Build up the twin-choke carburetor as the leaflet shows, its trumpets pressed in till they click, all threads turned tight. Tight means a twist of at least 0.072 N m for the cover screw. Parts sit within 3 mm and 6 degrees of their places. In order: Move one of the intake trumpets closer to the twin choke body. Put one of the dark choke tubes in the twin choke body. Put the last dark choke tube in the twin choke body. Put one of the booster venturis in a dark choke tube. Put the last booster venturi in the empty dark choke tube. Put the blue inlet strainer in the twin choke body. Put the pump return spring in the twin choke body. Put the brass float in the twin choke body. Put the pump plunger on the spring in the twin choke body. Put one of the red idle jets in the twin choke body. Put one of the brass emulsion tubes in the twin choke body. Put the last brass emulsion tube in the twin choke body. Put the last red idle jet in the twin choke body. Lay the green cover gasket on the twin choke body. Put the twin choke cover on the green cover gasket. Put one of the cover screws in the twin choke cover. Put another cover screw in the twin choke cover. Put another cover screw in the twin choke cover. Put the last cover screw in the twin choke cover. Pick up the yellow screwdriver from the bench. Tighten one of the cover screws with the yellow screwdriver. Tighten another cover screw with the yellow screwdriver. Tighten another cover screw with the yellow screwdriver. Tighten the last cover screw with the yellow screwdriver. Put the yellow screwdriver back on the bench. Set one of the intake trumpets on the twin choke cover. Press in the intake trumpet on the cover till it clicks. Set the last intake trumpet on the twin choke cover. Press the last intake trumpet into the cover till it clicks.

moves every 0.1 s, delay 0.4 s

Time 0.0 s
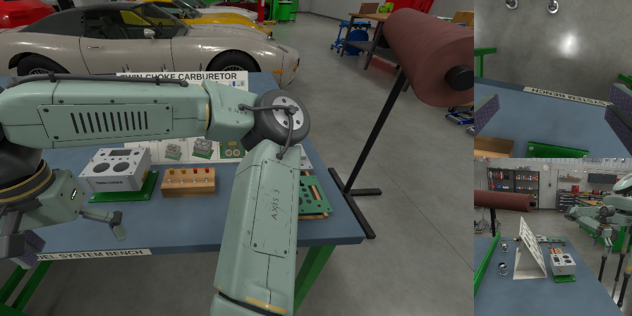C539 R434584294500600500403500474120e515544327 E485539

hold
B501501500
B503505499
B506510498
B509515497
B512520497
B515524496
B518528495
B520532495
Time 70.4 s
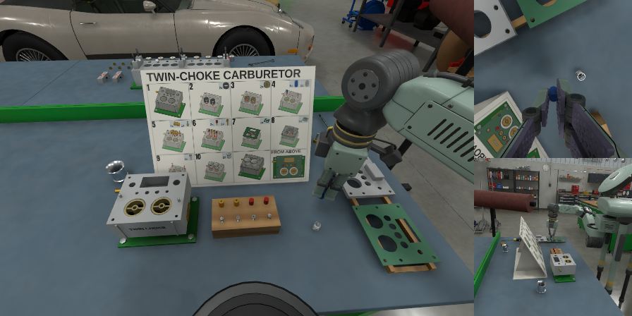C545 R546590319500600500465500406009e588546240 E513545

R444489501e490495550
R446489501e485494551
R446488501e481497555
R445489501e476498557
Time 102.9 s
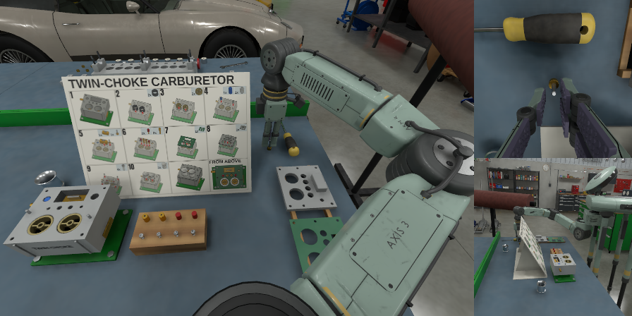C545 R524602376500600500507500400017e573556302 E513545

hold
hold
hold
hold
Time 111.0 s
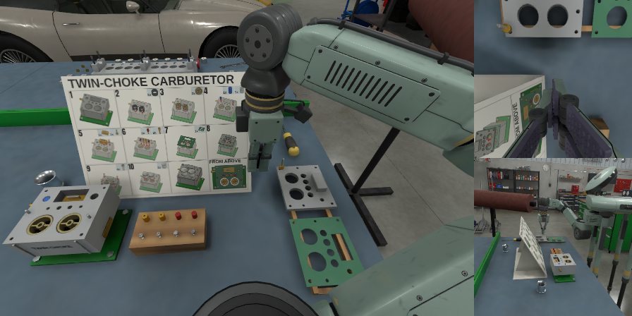C545 R511580328501600501507501400000e581540275 E513545

R527508533500500500500e501509508
R524510530e501510509
R520512525e501510508
R513512516e501508505
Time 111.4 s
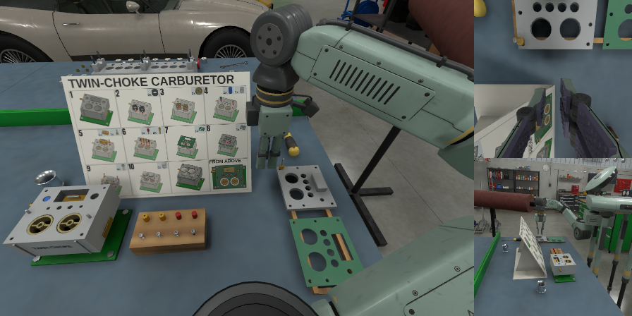C545 R519582337500600500507500400018e582543277 E513545

R507512509e502507502
R502509503e502505500
Re501501499
R500500500
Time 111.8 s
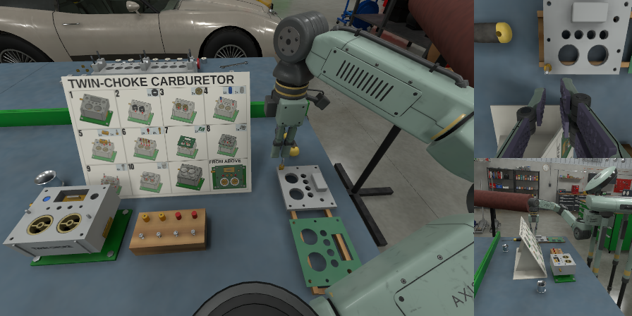C545 R527586348500600499507499400018e582546280 E513545

hold
hold
R501503499
R502508497
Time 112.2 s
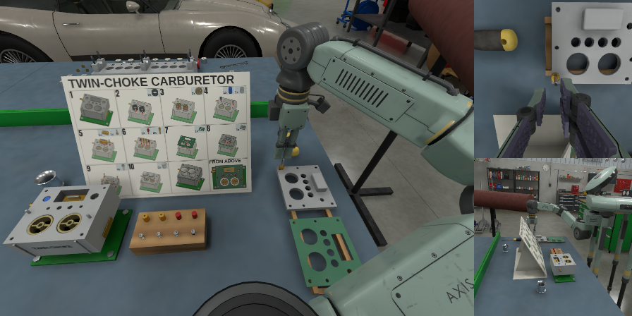C545 R529590350500600500507500400018e583548281 E513545

R502514497
R501518499
R500517500
R500513500
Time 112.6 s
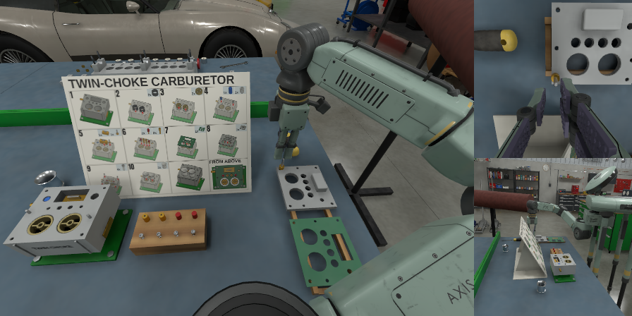C545 R529591350500600500507500400018e583549280 E513545

R500507500
hold
hold
R500500499500500500482
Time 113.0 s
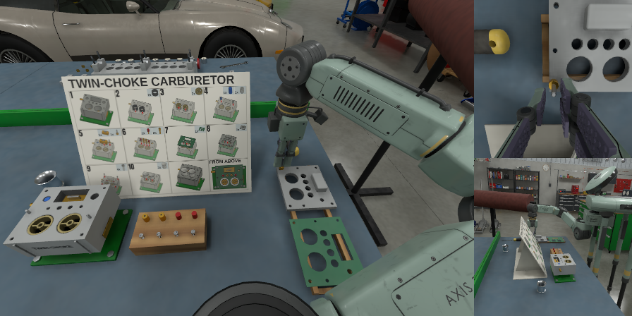C545 R530597349500600500507500400018e585552280 E513545

Re500497498
R500500500
hold
hold
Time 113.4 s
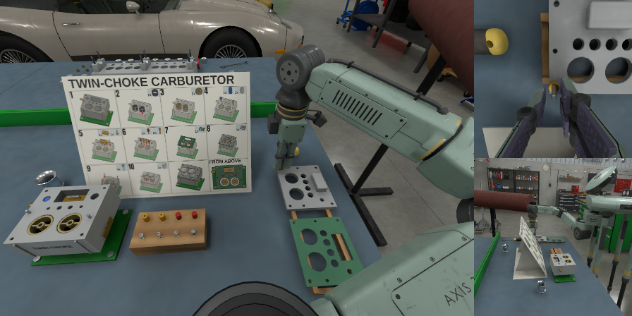C545 R530598349500600500507500400017e585553280 E513545

hold
hold
hold
hold
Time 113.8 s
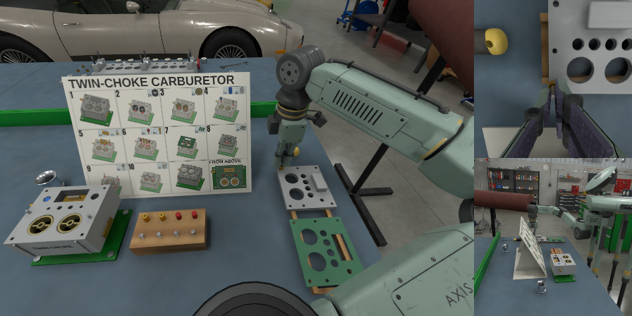C545 R530598349500600500507500400005e585553280 E513545

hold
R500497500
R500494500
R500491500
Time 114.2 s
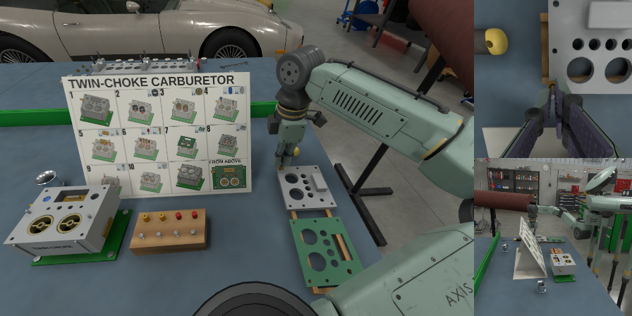C545 R530598349500600500507500400005e585553280 E513545

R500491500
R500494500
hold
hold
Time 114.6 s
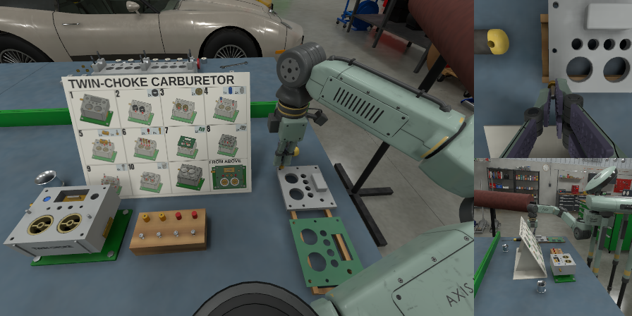C545 R530596349500600500507500400006e585552280 E513545

hold
R500500500500500501512
hold
R500500500500500500500
